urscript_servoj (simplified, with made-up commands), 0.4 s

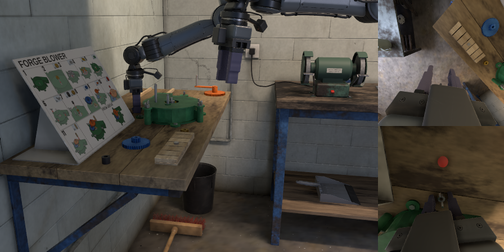R joints 0 -4 16 75 13 -74 -20, 390 -334 867, 0 0 -100, -16 -99 0, 32. L joints -34 7 -7 135 11 -93 4, 260 243 1072, 12 1 -99, 9 -100 0, 39. Torso joints 701. Base. Camera 621 1071 1217, -29 -91 -29, -95 30 0
right: servoj([-0.0022, -0.0680, 0.2783, 1.3144, 0.2318, -1.2867, -0.3431])
right: rq_move(168)
left: servoj([-0.5917, 0.1308, -0.1149, 2.3482, 0.1937, -1.6282, 0.0651])
left: rq_move(149)
set_torso([0.701])
set_base([0.000, 0.000, 0.0000])

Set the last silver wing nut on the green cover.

right: servoj([-0.0014, -0.0685, 0.2795, 1.3097, 0.2304, -1.2816, -0.3430])
right: rq_move(255)
